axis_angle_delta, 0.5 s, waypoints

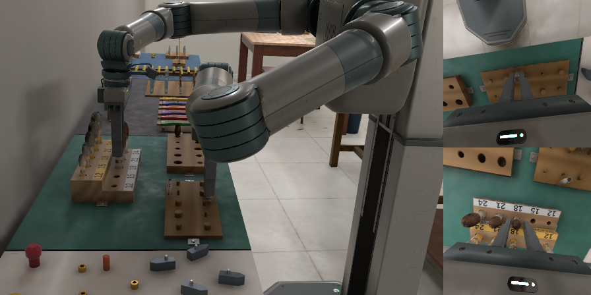R 633 3 83, 0 0 -100, -1 100 0, 36. L 408 148 44, 0 0 -100, -1 100 0, 14. Base. Camera 489 1169 522, -10 -93 -34, -100 8 5

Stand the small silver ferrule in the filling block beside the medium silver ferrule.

right position: -1.2 -2.3 6.8
left position: 2.8 -1.1 4.5; gripper: 0.0
base: 0.0 0.0 0.0
